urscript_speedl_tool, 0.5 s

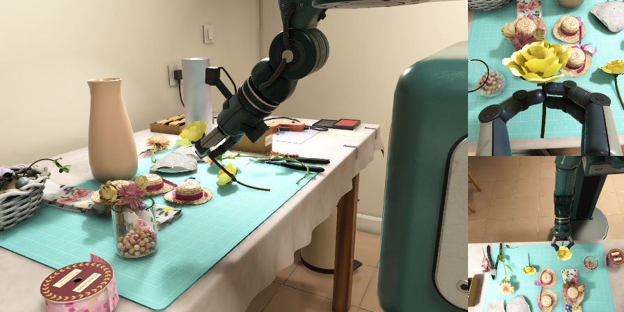R -51 179 624, -60 70 38, 52 -2 86, 0, tips 0 -8 108, 10 5 109, -10 5 109. Camera 1055, -1 28 96, 100 3 0

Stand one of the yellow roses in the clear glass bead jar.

speedl(in_tool([0.074, -0.127, -0.012, 0.10, 0.67, -0.20]), a=5)
rq_move(255)
set_thumb([0.000, 0.000, 0.000])
set_index([0.000, 0.000, 0.000])
set_middle([0.000, 0.000, 0.000])
